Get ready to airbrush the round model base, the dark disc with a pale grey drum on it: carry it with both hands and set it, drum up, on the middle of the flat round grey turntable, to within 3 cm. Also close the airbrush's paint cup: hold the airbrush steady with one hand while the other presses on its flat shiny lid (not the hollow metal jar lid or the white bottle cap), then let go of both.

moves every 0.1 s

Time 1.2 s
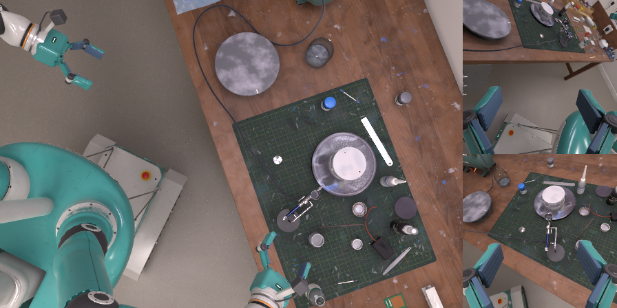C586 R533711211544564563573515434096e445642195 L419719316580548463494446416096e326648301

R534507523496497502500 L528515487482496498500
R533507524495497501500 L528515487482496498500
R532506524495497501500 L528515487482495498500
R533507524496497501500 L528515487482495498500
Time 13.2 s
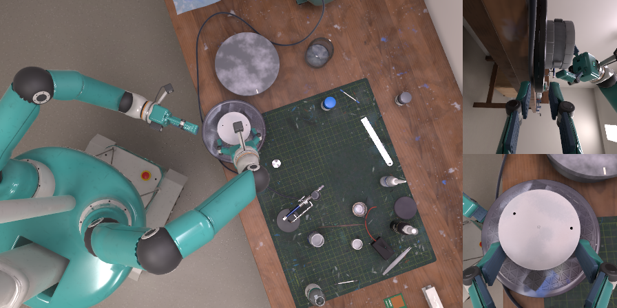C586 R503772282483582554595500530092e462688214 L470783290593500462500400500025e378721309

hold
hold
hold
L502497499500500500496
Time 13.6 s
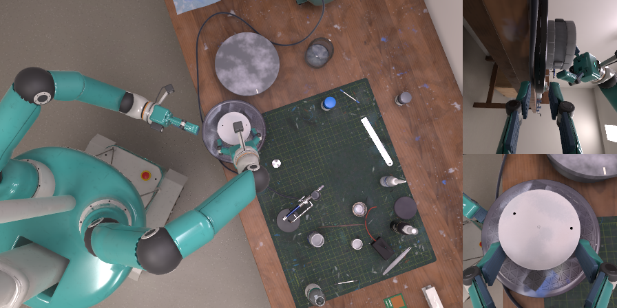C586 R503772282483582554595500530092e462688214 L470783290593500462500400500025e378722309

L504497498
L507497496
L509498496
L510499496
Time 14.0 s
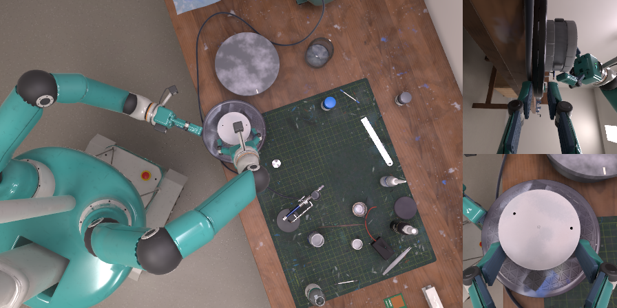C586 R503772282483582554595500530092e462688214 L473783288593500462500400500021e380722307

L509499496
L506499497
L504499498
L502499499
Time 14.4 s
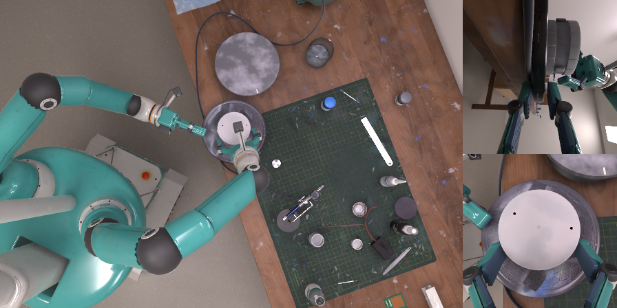C586 R503772282483582554595500530092e462688214 L476783287593500462500400500021e382723305

hold
hold
L500499499501500500479
hold
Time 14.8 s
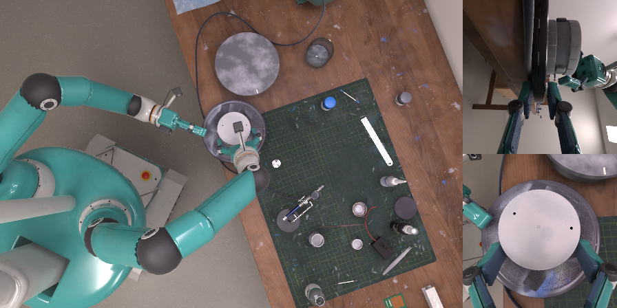C586 R503772282483582554595500530092e462688214 L476783287593500462500400500018e382723305

hold
L499498500
L499498500500500500500
hold
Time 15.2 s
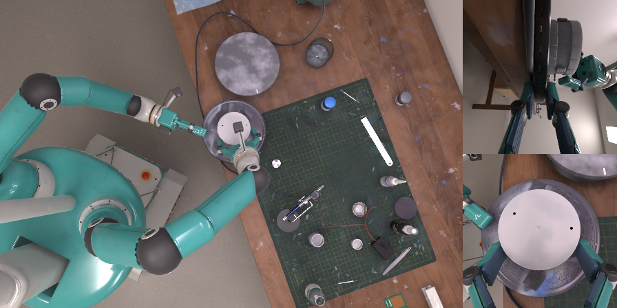C586 R503771282483582554595500530092e462688214 L476783287593500462500400500016e382723305

hold
hold
R499491499 L498491499
R497483499 L497483499
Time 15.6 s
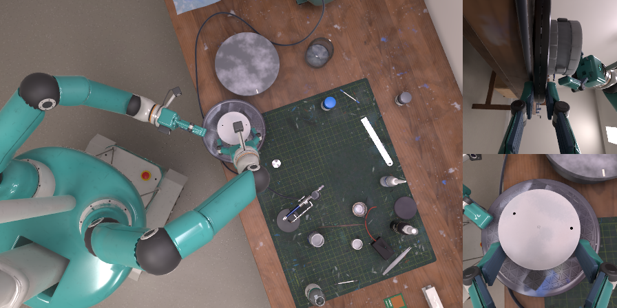C586 R503769282483582554595500530092e462688214 L476781287593501463501400500016e381722305

R497474500 L497475500
R498471502 L498471502
R500473504 L499473504
R500477506 L500478505
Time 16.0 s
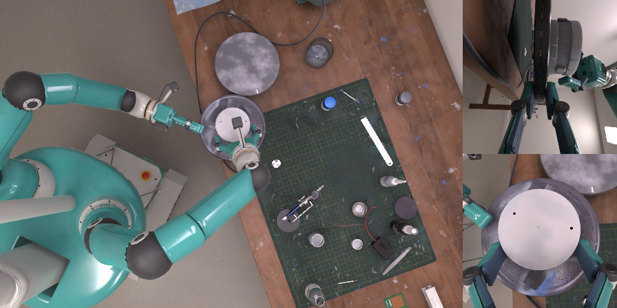C586 R502759283483582554595500530092e458685213 L475770289593501463501400500016e377713303

R500486504 L500486504
hold
hold
hold
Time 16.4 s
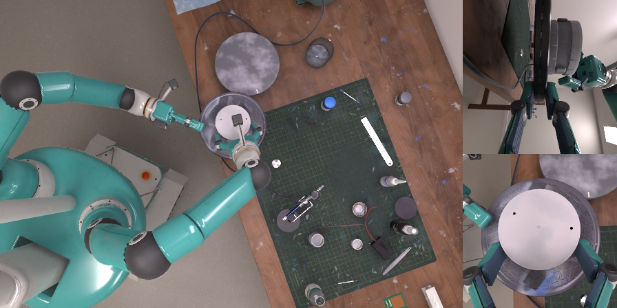C586 R502757284483582554595500530092e457684213 L475768290593501462501400500016e376712303

R501498509500499500500 L501498509
R502498520 L502498519
R503498530 L503498529
R503498535500498500500 L503498534500499499500
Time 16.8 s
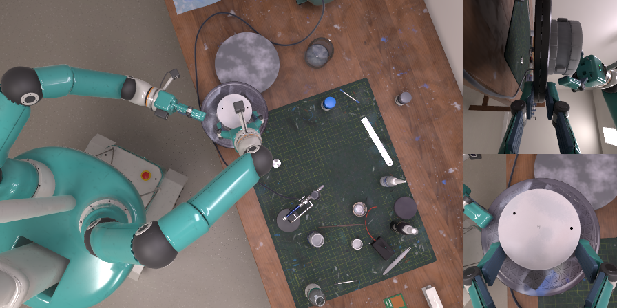C586 R504756294482583554595500531092e460687217 L476768299593501463501400500016e375714306

R504498539 L504498537
R504498540501498500500 L504498539500499499500
R504499541 L504499539500498499500
R504499540 L504500538
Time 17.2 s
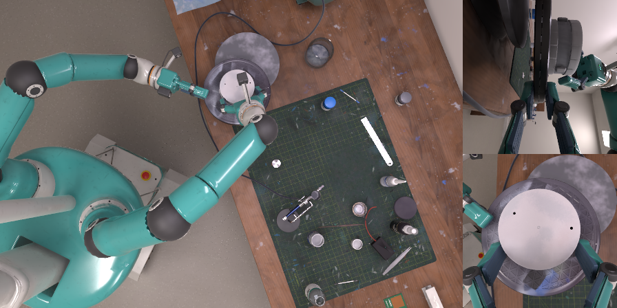C586 R506756312481583553594500534092e466694230 L479768316593500464501400500016e374721312

R505500539501499499500 L505501538
R504501538 L504501537500498499500
R504501533500499500500 L503501532
R503500528 L503500527500498500500
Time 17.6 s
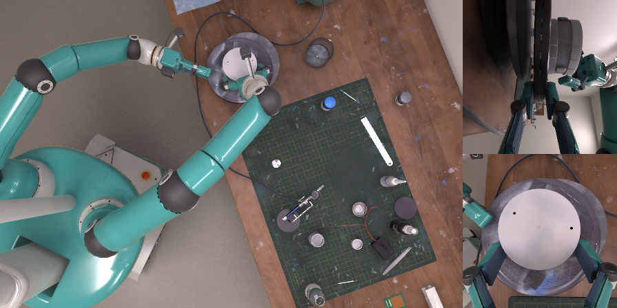C586 R508758327480583552594501535091e470704243 L481769332594501466501400500016e374731317

R503499522501500500500 L503500521
R502499516 L502499516
R501498508 L501499508
R500498502 L500498502
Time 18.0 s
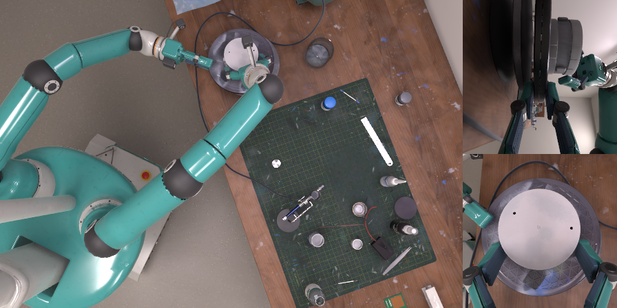C586 R509758333480582553593500536091e471711251 L481770337594500466501400500016e375737318

hold
hold
R500503500 L500503500
R500508500 L500508499
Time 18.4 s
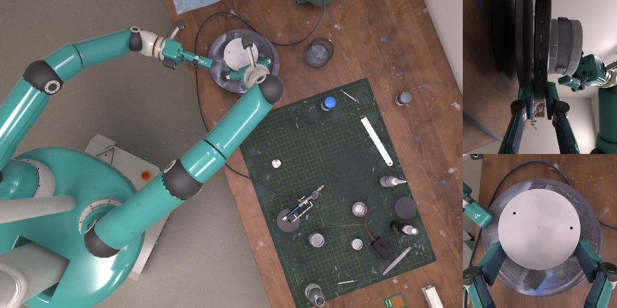C586 R509759333479582553593500536091e471711251 L481771337594500466500400500016e375738318

R500509499 L500509499
R500506499 L500506499
hold
L500500499500499500512
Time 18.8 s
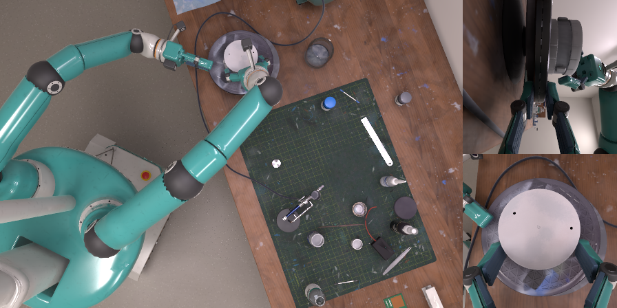C586 R509762333480582553593500536091e471711250 L481773337594500466500400500016e375740319

R500499500
hold
R500499500500501499500
L499498500
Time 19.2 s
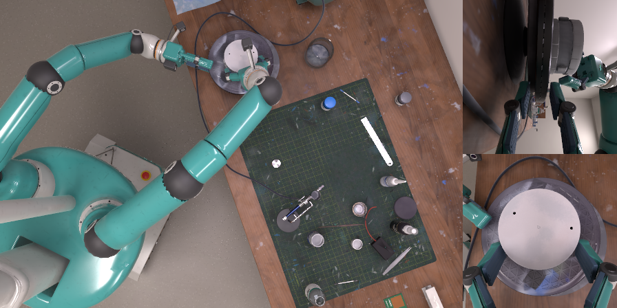C586 R509762333480582553594500535091e471711250 L482774337594500467500400500028e375740318

R504498499 L495497501
R508498499 L491497503
R510498500 L488497504
R510497500 L487496504
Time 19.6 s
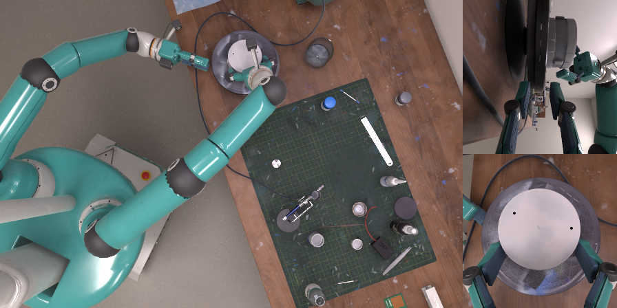C586 R512762333480582553594500535091e472714251 L478773339594500467500400500028e373738320

R508497500 L489497503
R505498500500499500510 L492497501
hold
hold
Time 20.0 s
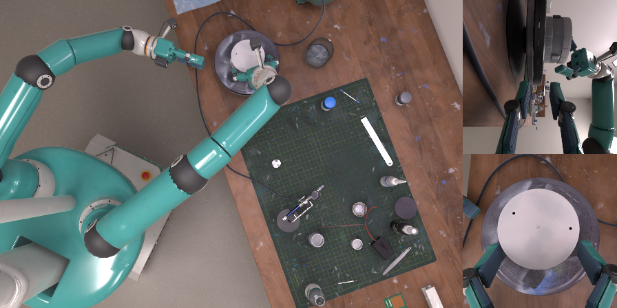C586 R514762333480583553593500536096e474718254 L475773340594500467500400500028e371735321

hold
hold
hold
R504490490 L496493501
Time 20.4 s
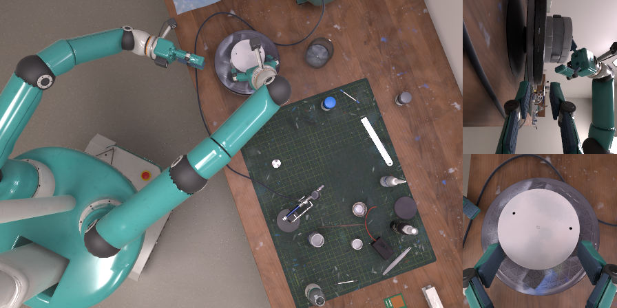C586 R514762333480583553593500536096e474718254 L475773340594500467500400500028e371736321

R508483480501501500500 L493487502
R512485472504506500500 L491482501
R514493466507512501500 L490481500
R515500460508515501500 L489478497
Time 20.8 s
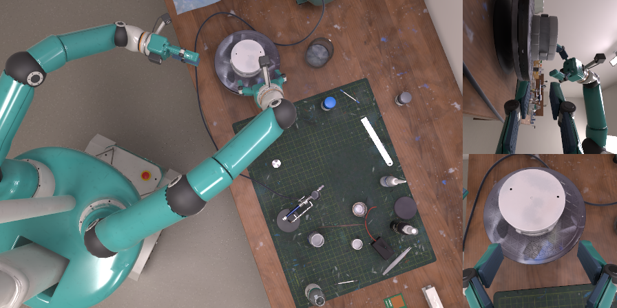C586 R520758320486578561597499524096e473707241 L471766340594500467500400500028e368730321

R514504456508515501500 L490474492
R513506454508516501500 L491472489
R513508453508516500460 L491473488500500500531
R511509452507516500460 L491473487500499500500
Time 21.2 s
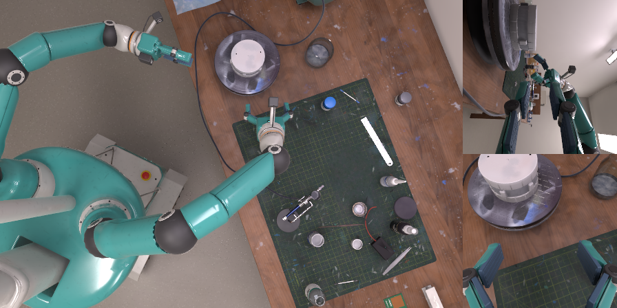C586 R526761300502570572600498500094e469695223 L467754336595500468500400500028e363718319

R510509452506516500460 L492474486
R510509453506516500460 L493476487
R509509454506516499467 L493478489
R508508455505516499500 L494480489
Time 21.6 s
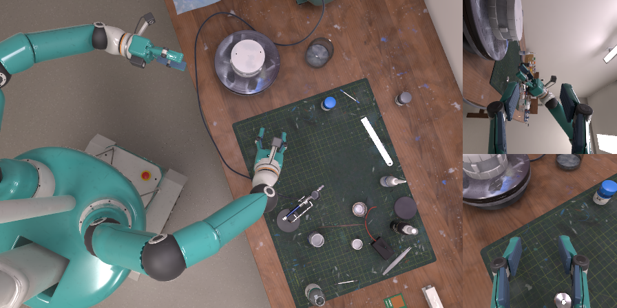C586 R529766279521563575597498475047e464689210 L464745331595500468500400500059e358708315

R507507457504516500500 L494481489
R507506463504514500500 L494483491
R506505468503512499500 L495485492500499499500
R504504474502510499500 L496487493
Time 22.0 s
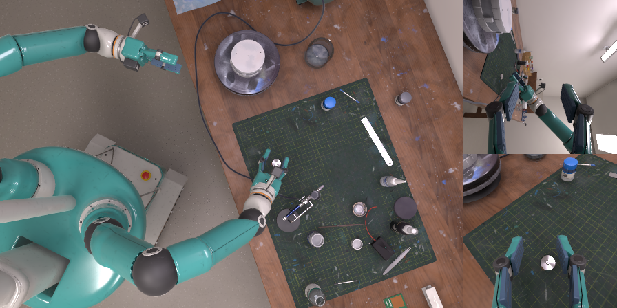C586 R532768264537558573590499456046e460687204 L461738327595500469500400500059e354702312

R502503479502508500500 L496489494
R501501488501505500500 L497494497
R501500496 L499497499
hold
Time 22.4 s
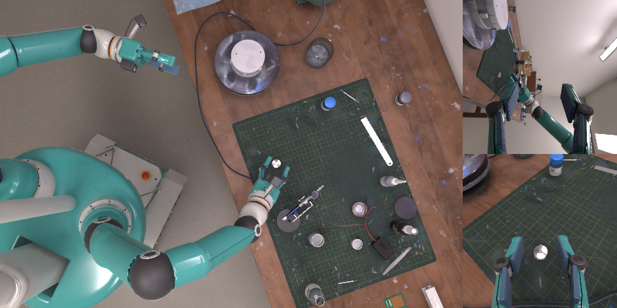C586 R532769259541557571587500450046e459686202 L460736326595500469500400500059e353699310

hold
hold
hold
hold
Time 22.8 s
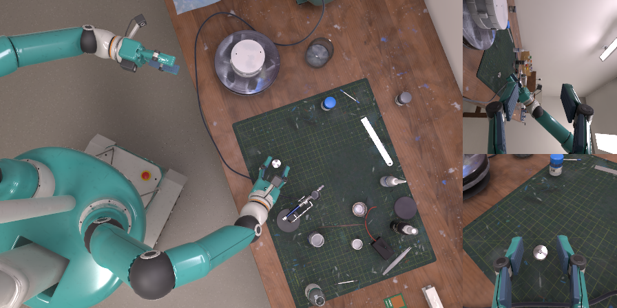C586 R532769259541557571587500450046e459686203 L460736326595500469500400500059e353700310

R499498501
hold
hold
hold
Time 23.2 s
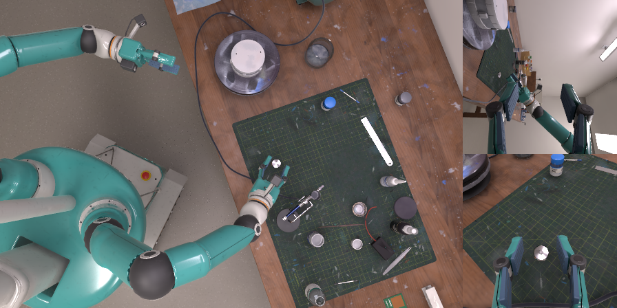C586 R532769260541557571587500450046e459686203 L460736326595500469500400500059e353700310

R502509501
R503518503
R503521503
R502518502500499501500
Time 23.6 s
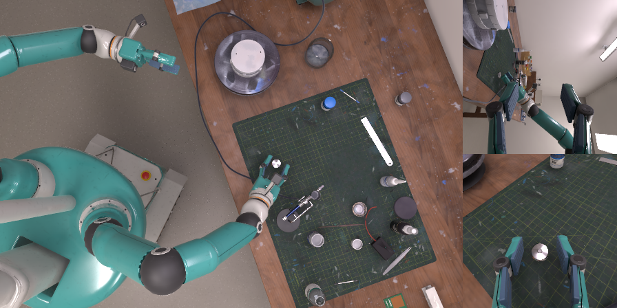C586 R533777261540557571587500451046e463689204 L460736326595500469500400500059e353700310

R500514501
R500510500500500500500
R500505500
hold
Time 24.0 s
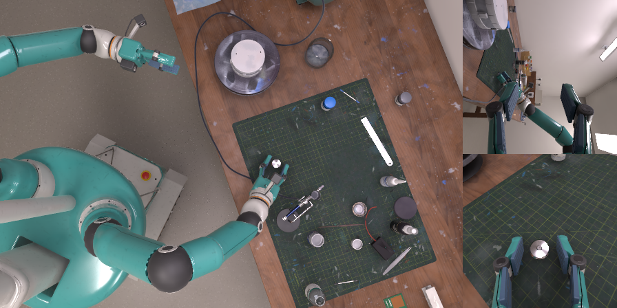C586 R534781261540557571587500451046e467692204 L460736326595500469500400500059e353700310

hold
R500500500500500500490
R500500500500500500490
R500500500500500500490
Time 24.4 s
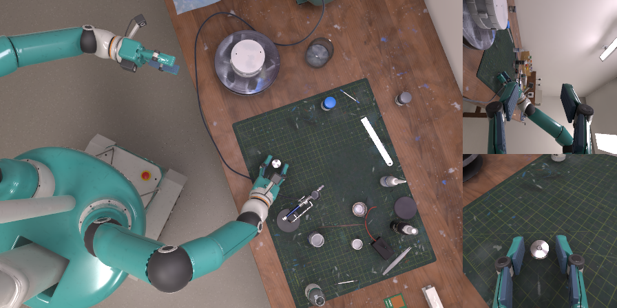C586 R534780261540557572587500451039e467692204 L460736326595500469500400500059e353700310

R500500500500500501490
R500501500500500501490
R500501500500500500464
R499501501
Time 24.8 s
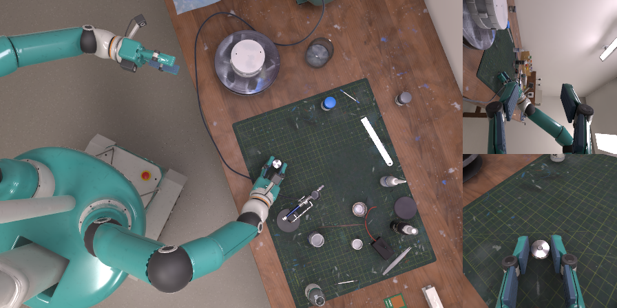C586 R534780261541557572587500451030e467692204 L460736326595500469500400500059e353700310

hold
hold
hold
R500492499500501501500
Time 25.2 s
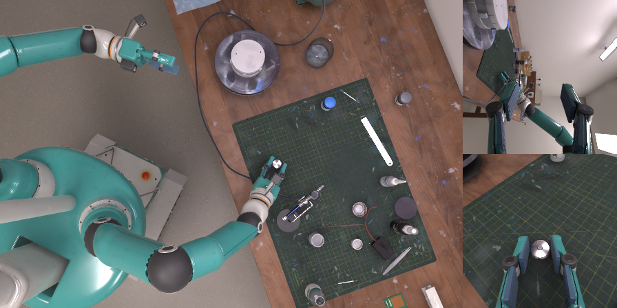C586 R534780261540557572587500451030e467692204 L460736326595500469500400500059e353700310

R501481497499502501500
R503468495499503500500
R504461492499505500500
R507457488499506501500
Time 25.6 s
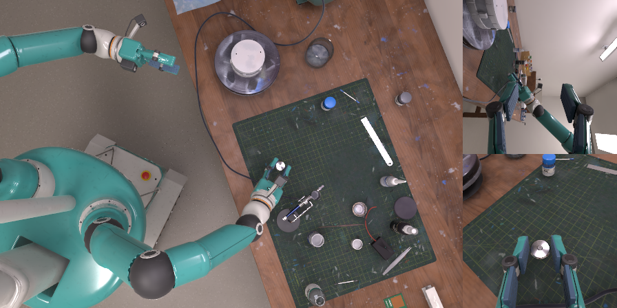C586 R535767258544558568584500445031e459686203 L460736326595500469500400500059e353700310

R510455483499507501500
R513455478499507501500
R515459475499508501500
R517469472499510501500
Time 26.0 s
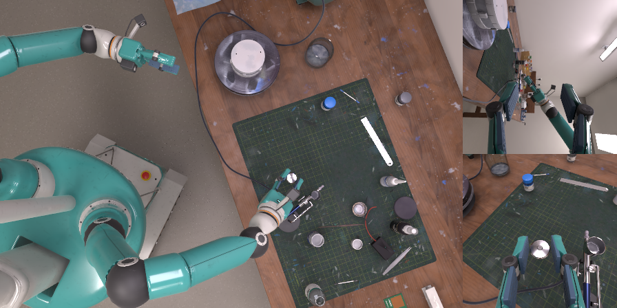C586 R541749248551560562577500436031e449681200 L460736326595500469500400500059e353700310

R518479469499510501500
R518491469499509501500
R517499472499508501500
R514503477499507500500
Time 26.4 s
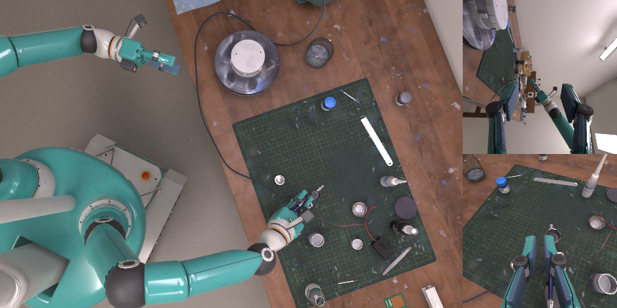C586 R548746235557562554568501427004e449681199 L460736326595500469500400500059e353700310

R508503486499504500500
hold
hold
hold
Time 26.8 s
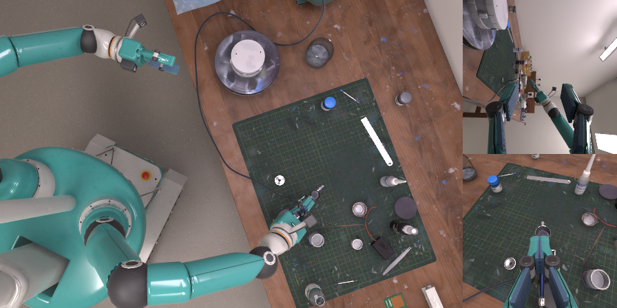C586 R549747233558562552567500425000e450681199 L460736326595500469500400500059e353700310

R490502506503498498540
R479506512506497495540
R472512517508496493540
R470519520509496492540
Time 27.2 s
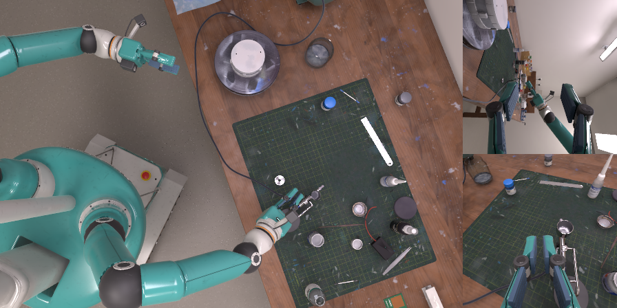C586 R540751239560552560570501429015e447680199 L460736326595500469500400500059e353700310

R475527520509497491537
R482532517508498491500
R491532510507499492500
R498529504505500494500
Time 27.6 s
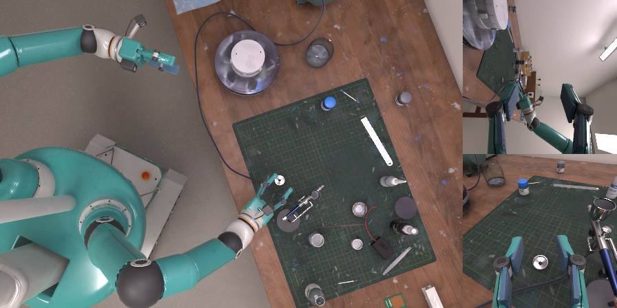C586 R534765246564538567572501430046e454683199 L460736326595500469500400500059e353700310

R500525501
R500520500
R500511500500500499500
hold
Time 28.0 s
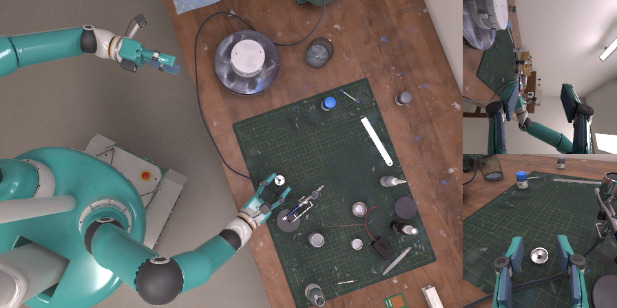C586 R534772246565536567572500430046e462689199 L460736326595500469500400500059e353700310

hold
hold
R501506502
R502513504
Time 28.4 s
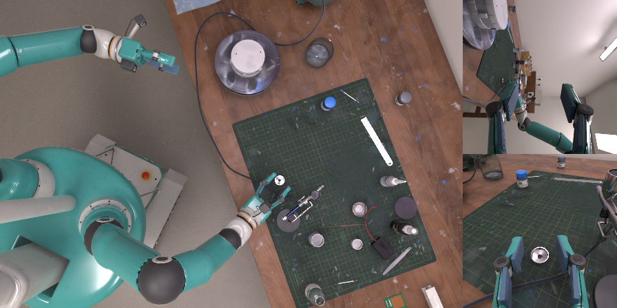C586 R534774247565536567572500430046e463689199 L460736326595500469500400500059e353700310

R502516504500500501500
R501514502
R501510501
R501508500
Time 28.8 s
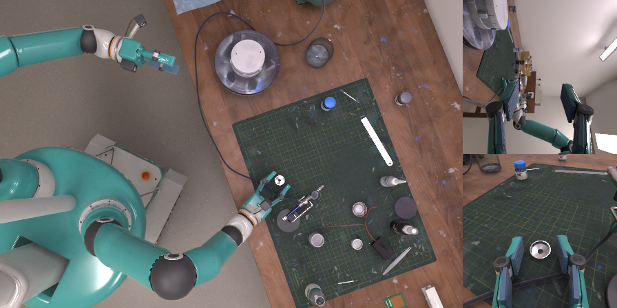C586 R535780248565536567572500430046e468694200 L460736326595500469500400500059e353700310

hold
hold
R499500499500500500460
R499500499500500500460
